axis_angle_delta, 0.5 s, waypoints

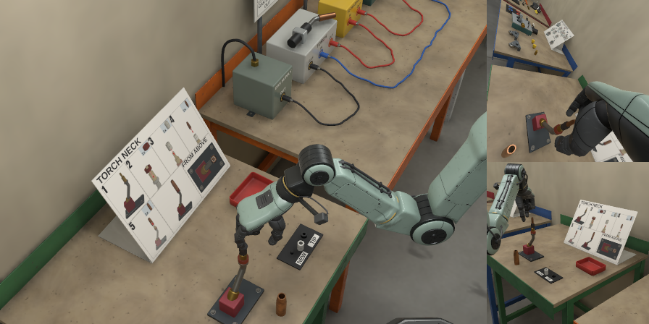R 512 298 254, 6 -3 -100, 75 66 2, 30, tips 19 21 149, 19 89 150, 7 52 90, -13 49 79. Camera 101 1042 1434, 35 -59 -73, -87 -50 -2

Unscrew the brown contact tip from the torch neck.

position: 4.3 -0.2 -0.8; rotation: 0.22 0.47 -0.86 6.6; gripper: 1.2; thumb: 0.0 1.2 -0.1; index: 0.1 -1.3 0.0; middle: 0.0 0.1 -0.1; ring: 0.0 0.0 0.0
